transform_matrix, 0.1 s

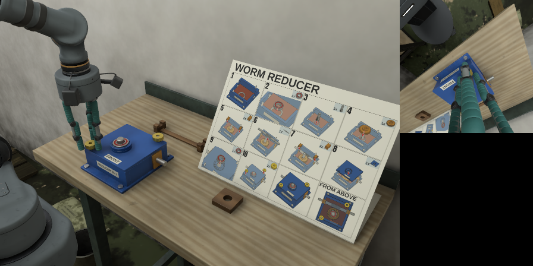R 349 125 85, 0 0 -100, -12 99 0, 37. Camera -104 -605 629, 65 53 -54, 62 -78 -1
matrix: -0.993 -0.119 -0.002 0.349 -0.119 0.993 -0.003 0.125 0.003 -0.003 -1.000 0.085; gripper: 0.037

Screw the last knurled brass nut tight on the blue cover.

matrix: -0.849 -0.528 -0.001 0.349 -0.528 0.849 -0.004 0.125 0.003 -0.003 -1.000 0.085
